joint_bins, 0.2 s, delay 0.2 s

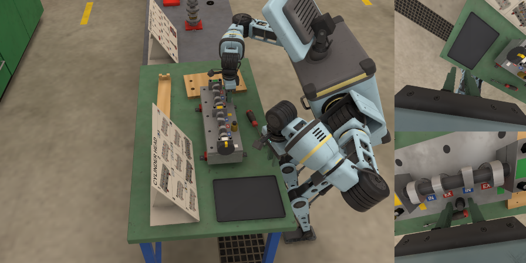R joints 115 43 -88 120 -91 91 77, 425 -165 129, 0 0 -100, 1 -100 0, 36. L joints 152 78 -95 125 -66 109 -111, 348 366 297, 0 0 -100, 31 -95 0, 21. Torso joints 405. Base. Camera 618 1098 1229, -2 -69 -72, -100 7 -4

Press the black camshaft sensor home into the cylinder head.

140 132 140 128 146 141 126 84 128 128 128 128 128 128 128 48 128 128 128 128
